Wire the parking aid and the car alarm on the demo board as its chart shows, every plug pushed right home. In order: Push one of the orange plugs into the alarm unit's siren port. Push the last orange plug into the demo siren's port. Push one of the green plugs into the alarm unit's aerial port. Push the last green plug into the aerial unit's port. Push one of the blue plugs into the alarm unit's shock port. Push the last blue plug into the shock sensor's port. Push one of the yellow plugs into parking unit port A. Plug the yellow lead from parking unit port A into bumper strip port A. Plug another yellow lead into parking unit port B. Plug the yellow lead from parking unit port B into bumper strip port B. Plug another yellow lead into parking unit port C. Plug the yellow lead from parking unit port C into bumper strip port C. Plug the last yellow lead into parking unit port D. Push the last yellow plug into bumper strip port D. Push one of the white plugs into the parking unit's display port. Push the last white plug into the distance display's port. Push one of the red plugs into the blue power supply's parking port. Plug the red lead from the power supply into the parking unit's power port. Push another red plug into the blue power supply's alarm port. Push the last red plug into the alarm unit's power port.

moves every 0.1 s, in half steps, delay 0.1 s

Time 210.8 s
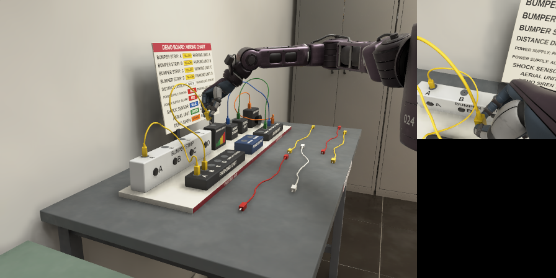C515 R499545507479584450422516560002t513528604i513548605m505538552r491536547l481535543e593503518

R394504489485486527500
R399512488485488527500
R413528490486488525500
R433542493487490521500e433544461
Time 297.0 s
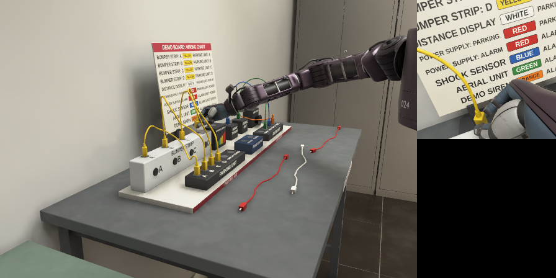C515 R490562548431556454444500583002t512529605i513549607m506538553r491536547l482534543e597520558

R501506496
R501504498
hold
hold
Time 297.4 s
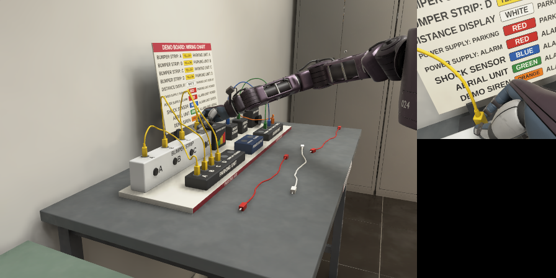C515 R490563548431556454444500583002t512529605i513548607m506538553r491536547l482534543e597521557

hold
hold
hold
hold
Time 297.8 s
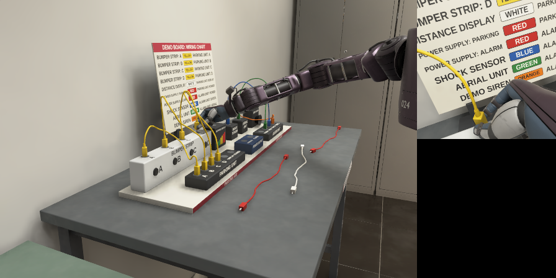C515 R490563548431556454444500583002t512529605i513548607m506538553r491536547l482534543e597521557

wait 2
R500500500
R500502500
R501504498
hold
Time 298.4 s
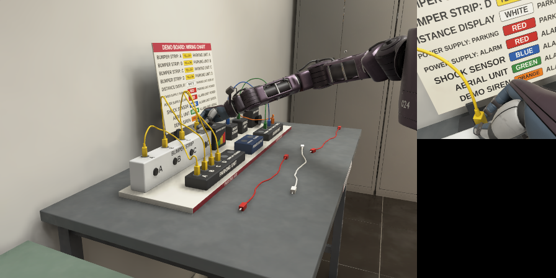C515 R490563548431556454444500583002t513528605i513548607m506538553r491536547l482534543e597521557

R499502497
hold
hold
Rt500517495l500501500
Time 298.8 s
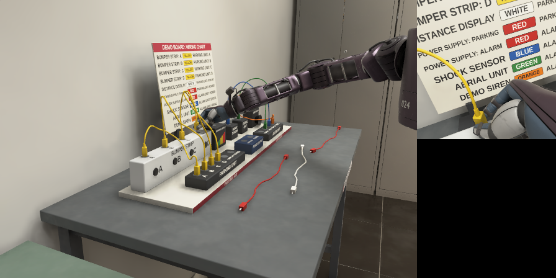C515 R490564548431556454444500583002t513528605i513548607m506538553r491536547l482534543e597521557

hold
hold
hold
Rt500521492i504479492
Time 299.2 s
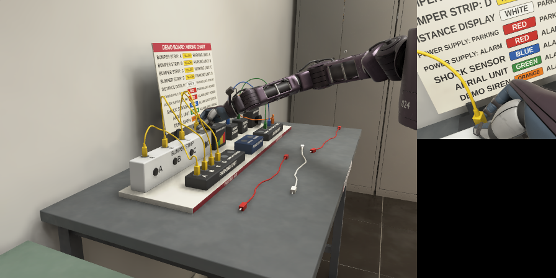C515 R490564548431556454444500583002t513528606i513548607m506538553r491536547l482535543e597521557

Rt502531486i506469485m500500501
R499504497t504537480i508463478
R499506497i508463477m499500500
R499508496i508463477m500500499
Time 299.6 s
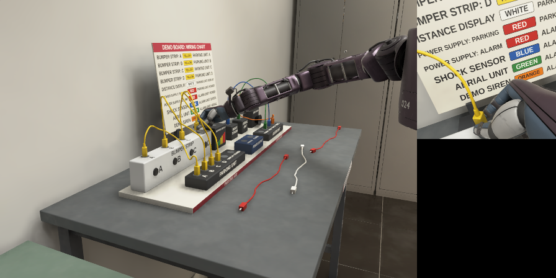C515 R490564548431556454444500583001t513529606i513548607m506538553r491536547l482535543e596521557

R501510496
R501512496
R499516496
R499518496
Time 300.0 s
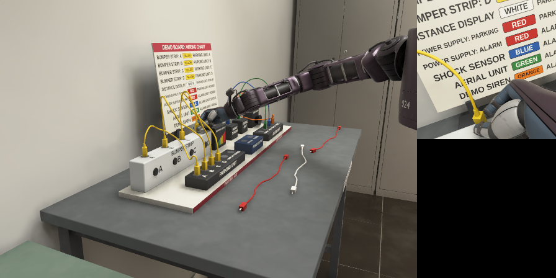C515 R490565548431556454444500583001t513529605i514548607m506538553r491536547l482535543e596522557

R499520496
R499522496501500498500
R497526495
hold
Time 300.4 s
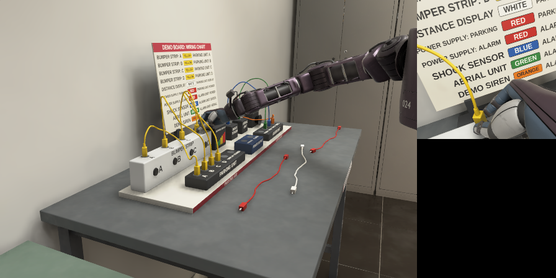C515 R490566548431556454444499583001t513530605i514548607m506537553r492536547l482535543e596523557

hold
hold
hold
hold
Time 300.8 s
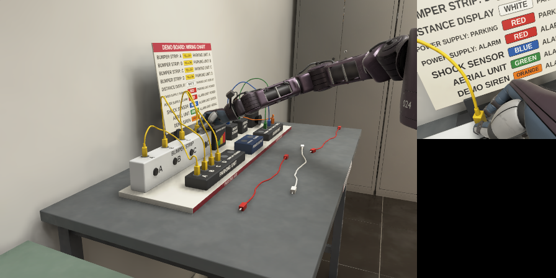C515 R490566548431557455444499583001t514530605i514548607m506537553r492536547l482535542e596523557

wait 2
R496522494499500497500
R496520494502500494500
R496520494502500492500
R496518494503500490500
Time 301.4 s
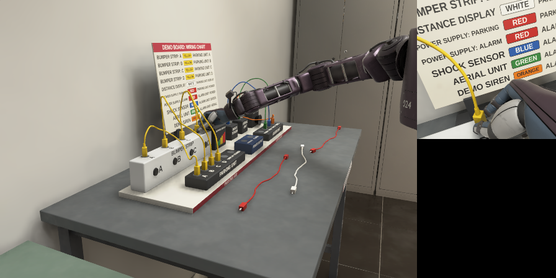C515 R490566548432559456444498583001t514530605i514548607m506537553r492536547l482535542e596522557

R496518494503500490500
R497518495503500490500
R497518495502500492500
hold
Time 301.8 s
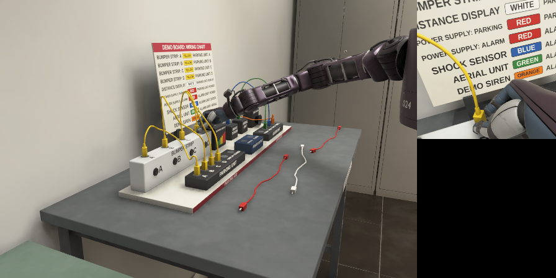C515 R490567548435563457444499583001t514530605i514548607m506537553r492536547l482535543e595521556

hold
R499508497501500498500t502528487i505470485
R501498498500500500500t500510497i501489497
R500496500t500499500i500501500
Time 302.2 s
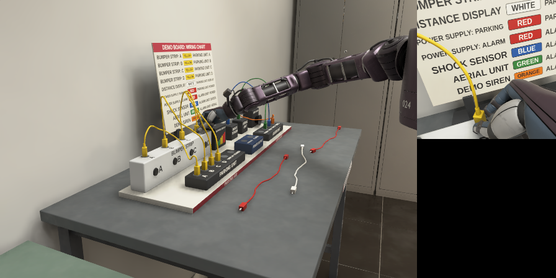C515 R490566548436564458444499583001t514530605i514548607m506537553r492536547l482535543e595521556

Rt500497500i500503500
Rt501496500i500505500
R503496499t500489499i499518499m500499504r500500501l500498502
R513482504t499489498i499516496m500498506r500498505l500499502
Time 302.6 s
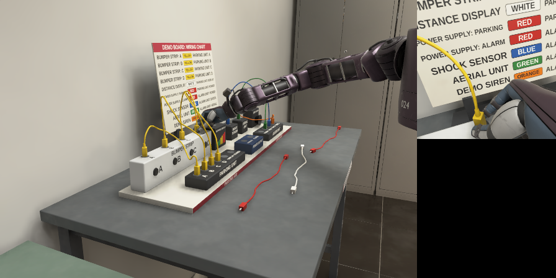C515 R490566549436564458444499583006t514525606i514549607m506537553r492536547l482535543e595521557

R525466513t498496499i499507497m500499505r500499504l500498505
R541444511i500499499m500500505l500499502
R554432503t500503500i500497501r500500502l501498503
R568442478501498498500t500502500m499501503l501499502
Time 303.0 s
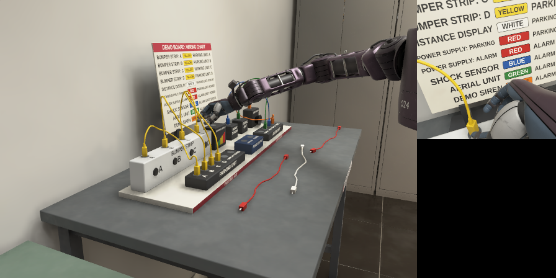C515 R496558551436564458445499583018t513518604i513561605m506536560r492534552l481533547e600516560

R581462453501494498500i500498500r500500502
R586476438503484497500r500500502
R586486431506476494500l500500501
R585494427507470492500
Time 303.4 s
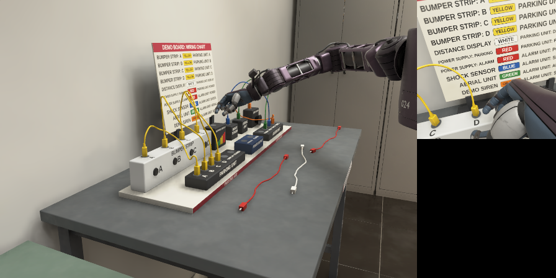C515 R510550543438565456441499581016t513519604i513560605m505537562r492534554l482532549e613507564

R582502424507470492500r500500501l500501501
R578510422507470492500e537480502
R575518419506470489500
R571526418505470491500
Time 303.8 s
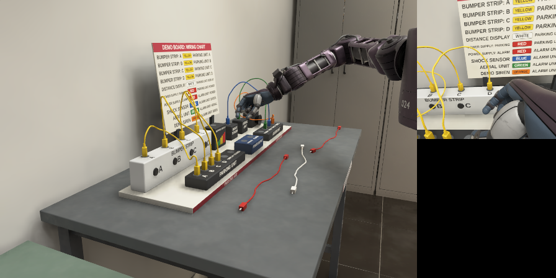C515 R527551528451571449426498567016t513519604i513559605m505537562r492534555l482533550e622500565

R566530421505470491500
R553528435501472492500
R540522450496472494500
R533518458493472496500
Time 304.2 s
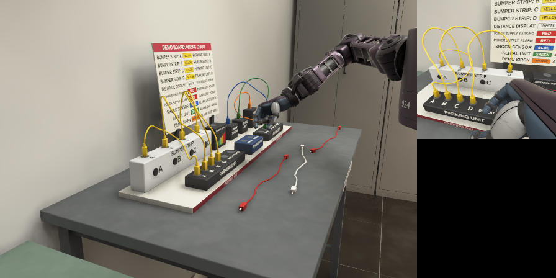C515 R542557512468575441413502549016t513519604i513559605m505537562r492534555l482533550e625499565

R530518459493472496500
R533520456492470493500
R536522453491470495500
R525514468495480496500
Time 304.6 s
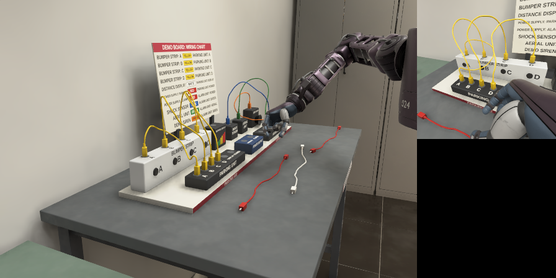C515 R548560504482572433406506532016t513519604i513559605m505537562r492534555l482533550e625499565

hold
hold
hold
hold
hold
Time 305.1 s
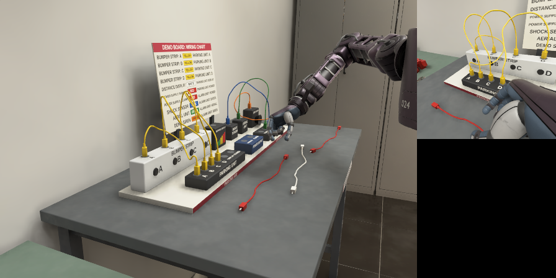C515 R552562500489571431403508524016t513519604i513559605m505537562r492534555l482533550e624499565

R499502497
R497502497
hold
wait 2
B498504500
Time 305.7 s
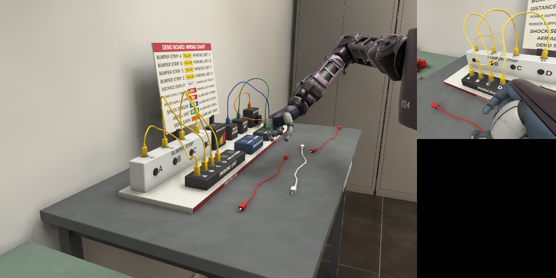C515 R551562500489571431403508524016t513519604i513559605m505537562r492534555l482533550e623499565

B492515500
B485528500
B480537500
B479539500
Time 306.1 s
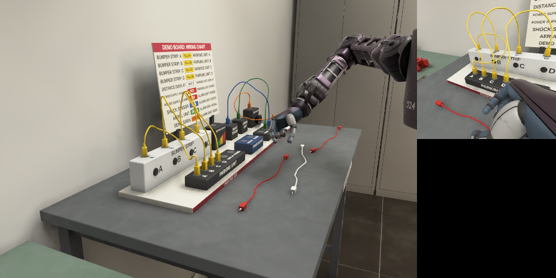C515 R553563497489571430403509524016t513519604i513559605m505537562r492534555l482533550e627499559

B482533500
R496504507498500499500 B489521500
hold
hold
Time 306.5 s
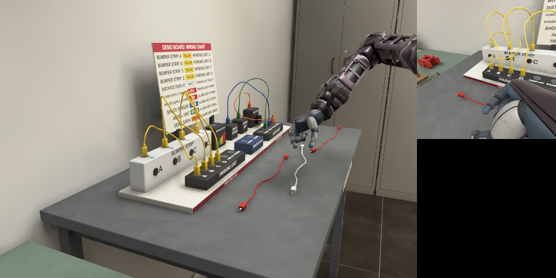C515 R564561481489571431403508524016t513519604i513559605m505537562r492534555l482533550e636499545

hold
hold
R505496491
hold
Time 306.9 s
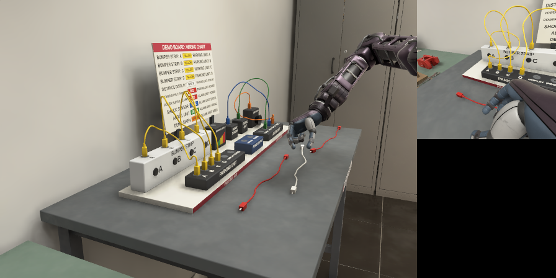C515 R563562482489571430403509524016t513519604i513559605m505537562r492534555l482533550e636499546

hold
hold
R501516498507506498500
R501530496516510495500
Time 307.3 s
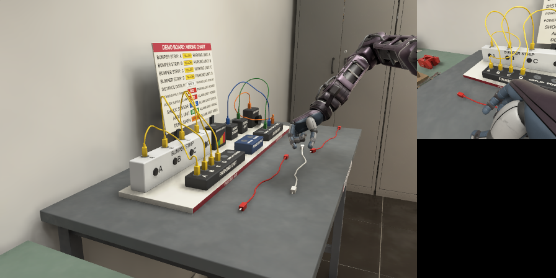C515 R563562481489571430403509524016t513519604i513559605m505537562r492534555l482533550e636499546

R499536496519514494500
R499542497518514495500
R499558502511514504500
R501572503504512512500
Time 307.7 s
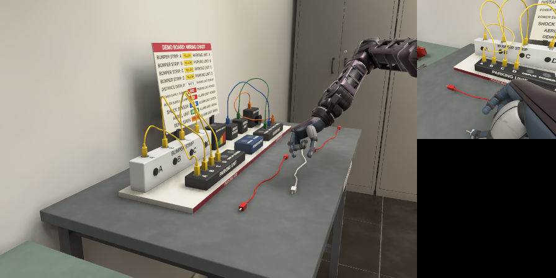C515 R563569481486579440406509533016t513519604i513559605m505537562r492534555l482533550e631504545

R502566501
R502550501501502504500
R500528500
hold
